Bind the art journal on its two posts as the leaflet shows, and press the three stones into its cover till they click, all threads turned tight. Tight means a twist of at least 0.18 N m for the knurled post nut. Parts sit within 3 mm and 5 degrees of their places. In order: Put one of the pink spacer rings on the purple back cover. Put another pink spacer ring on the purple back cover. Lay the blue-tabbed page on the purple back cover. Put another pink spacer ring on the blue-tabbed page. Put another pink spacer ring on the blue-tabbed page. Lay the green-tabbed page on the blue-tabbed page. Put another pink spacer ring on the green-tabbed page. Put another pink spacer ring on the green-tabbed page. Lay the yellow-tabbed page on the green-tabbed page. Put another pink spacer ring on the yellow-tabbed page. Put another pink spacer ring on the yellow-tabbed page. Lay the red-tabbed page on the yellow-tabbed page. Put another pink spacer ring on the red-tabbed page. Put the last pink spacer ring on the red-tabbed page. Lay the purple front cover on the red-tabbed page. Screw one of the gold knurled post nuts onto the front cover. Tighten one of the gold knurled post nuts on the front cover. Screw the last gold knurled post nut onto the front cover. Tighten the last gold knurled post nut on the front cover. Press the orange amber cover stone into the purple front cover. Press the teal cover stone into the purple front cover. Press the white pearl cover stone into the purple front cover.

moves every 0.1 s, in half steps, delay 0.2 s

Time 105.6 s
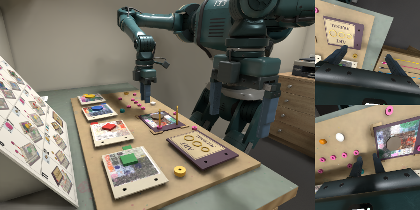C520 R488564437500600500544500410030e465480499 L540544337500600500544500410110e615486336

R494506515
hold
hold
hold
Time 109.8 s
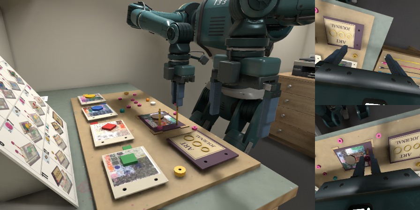C520 R517556401500600500544500410017e482481463 L540544337500600500544500410110e614485336

R500554500
R500558500
R500554500
R500542500
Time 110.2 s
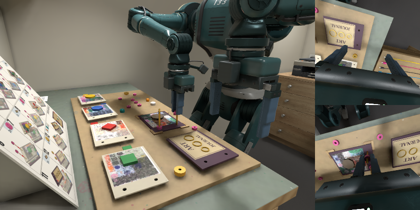C520 R517564401500600501544501410017e482486462 L540544337500600500544500410110e614485336

R500524500
R500508500
hold
hold
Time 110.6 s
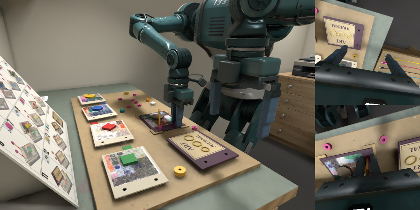C520 R517573401500600500544501410017e483491461 L540544337500600500544500410110e614485336

R500502500500500500513
hold
hold
hold
R500492498
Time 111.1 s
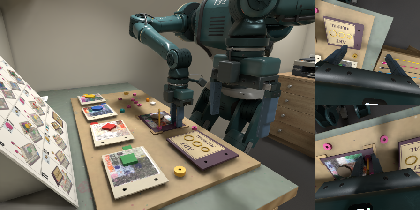C520 R517574401500600500544500410029e483491462 L540544337500600500544500410110e614485336

R500472498
R500448500
R500428502
R494416503500500500534
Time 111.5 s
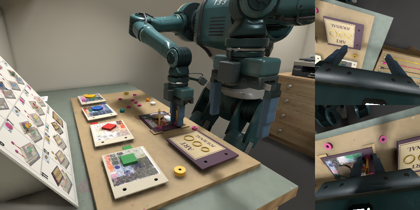C520 R517571400500600500544500410030e483490462 L540544337500600500544500410110e614485336

R483412508
R461432519
R431470533
R412504540500498498500
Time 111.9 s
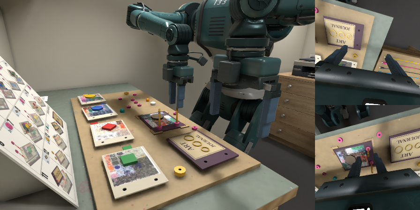C520 R515554401499600500544500410041e480480465 L540544337500600500544500410110e614485336

R407518544
R407520544502498500500
R407520542
R409520542500498500500
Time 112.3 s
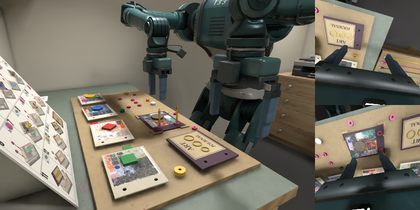C520 R498552409501600500545499411064e472479477 L540544337500600500544500410110e614485336

R409520542
R409520544500498500500
R409520544
R409520542e491508537
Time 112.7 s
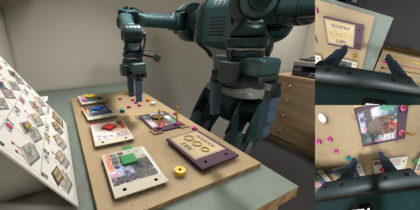C520 R478556418501600500546500411064e467482490 L540544337500600500544500410110e614485336

R409520542500498502500e493506535
R409520542
R414518540500498500500
R422514536
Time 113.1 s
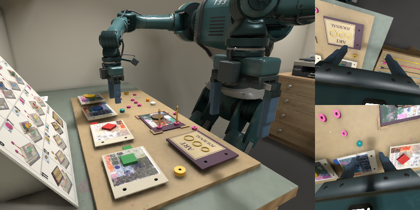C520 R458560428500600500547500412064e465484499 L540544337500600500544500410110e614485336

R442512528
R465508517
R485504508
R496500501
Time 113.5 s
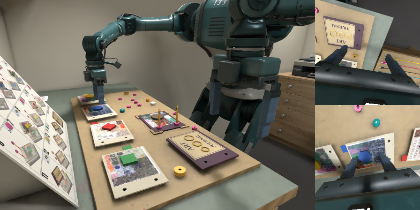C520 R441564435500600500548500412064e464487503 L540544337500600500544500410110e614485336

hold
hold
R500516498
R498530498
R498536498
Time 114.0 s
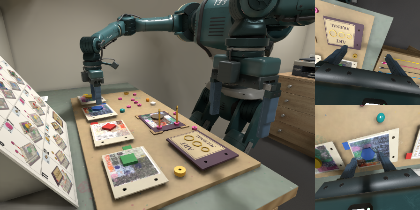C520 R439564436500600500548500412064e464487504 L540544337500600500544500410110e614485336

R498530498
R500518500
R500506500
hold
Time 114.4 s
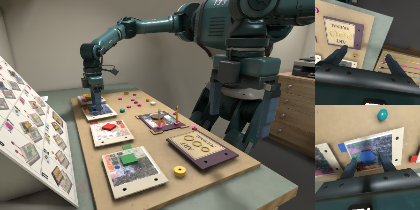C520 R439571436500600500548500412064e465491502 L540544337500600500544500410110e614485336

R500500500500500500460
R500500500500500500460
R500500500500500500460
R500500500500500500465
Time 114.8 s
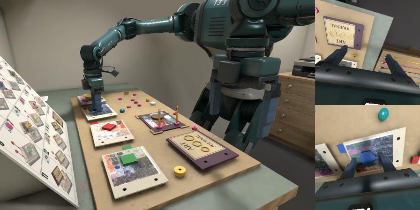C520 R439572436500600500548500412059e465491502 L540544337500600500544500410110e614485336

hold
hold
R500496500
R500480500
R504464499
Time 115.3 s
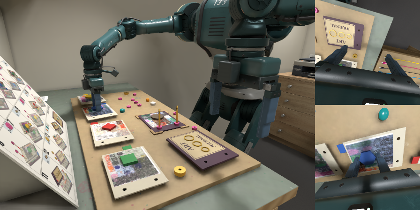C520 R439572436500600500548500412047e465491502 L540544337500600500544500410110e614485336

R533458493500502500500
R563462485
R586470480
R596478479500502500500
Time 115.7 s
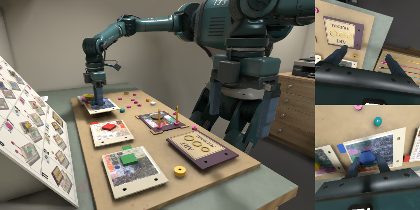C520 R444564435500600500547500412047e464488503 L540544337500600500544500410110e614485336

R602480478500504500500e502476484
R602480476
R600482476500502498500
R602482476500502498500
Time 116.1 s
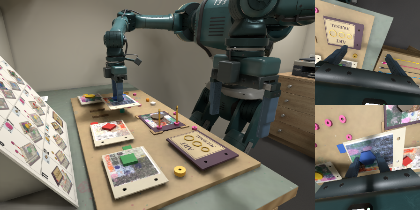C520 R465559430499600500546500411047e464483502 L540544337500600500544500410110e614485336

R600482476500502498500
R596482477500502500500
R577484482500502500500
R556488488
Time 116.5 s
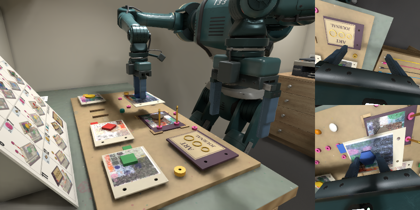C520 R487555425500600500544500410047e466480495 L540544337500600500544500410110e614485336

R529494494
hold
hold
R506502485500502500500
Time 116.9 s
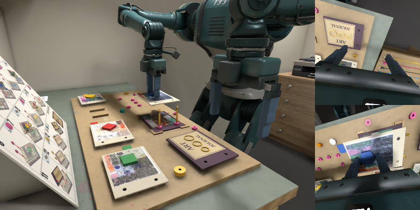C520 R497553423500600500544500410047e468478489 L540544337500600500544500410110e614485336

R514504470
R517504466
R514502472
R508504483
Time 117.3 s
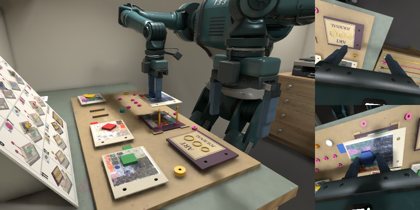C520 R499554419500600500543500410047e469479485 L540544337500600500544500410110e614485336

R503506494
R500506500
R500506500
R500508500
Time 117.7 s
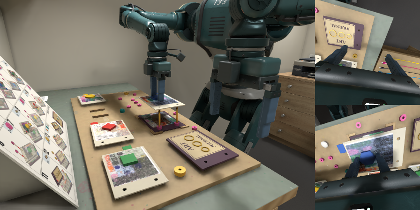C520 R500555416500600500543500410047e470480481 L540544337500600500544500410110e614485336

R500510500
R500514500
R500518500
R500518500
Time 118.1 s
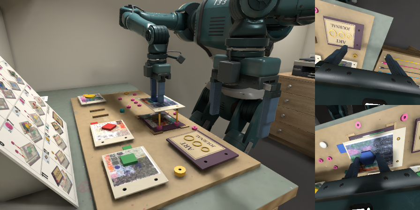C520 R500557416500600500543500410047e470481481 L540544337500600500544500410110e614485336

R500516500
R500510500
hold
hold
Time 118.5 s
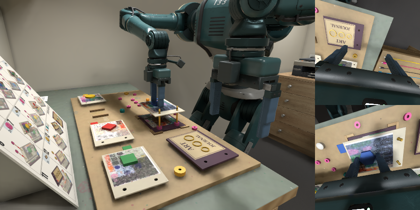C520 R500560416500600500543500410047e471483480 L540544337500600500544500410110e614485336

R500520500
R500542500e503518494
R500548500e503518494
R500540500500502500500
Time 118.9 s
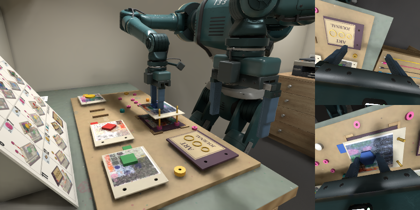C520 R500564416500600500543500410047e471484480 L540544337500600500544500410110e614485336

R500524500
R500508500
hold
R500500500500500500500
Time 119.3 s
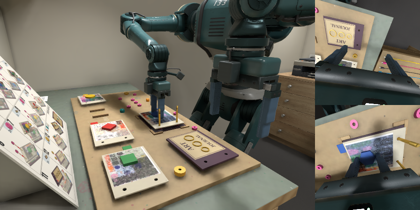C520 R500571416500600500542500409047e471488479 L540544337500600500544500410110e614485336

R500502500500500500515
hold
hold
hold
R500496500
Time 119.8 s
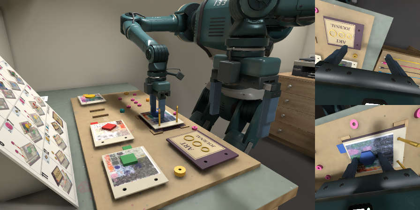C520 R500571416500600500542500409061e471488479 L540544337500600500544500410110e614485336

R500480500
R497466504
R479468523
R455480544500500500470
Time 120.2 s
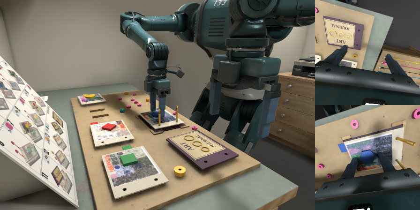C520 R500568416500600500542500409062e471487479 L540544337500600500544500410110e614485336

R441494560
R436504570500498500500
R433508573
R433508571
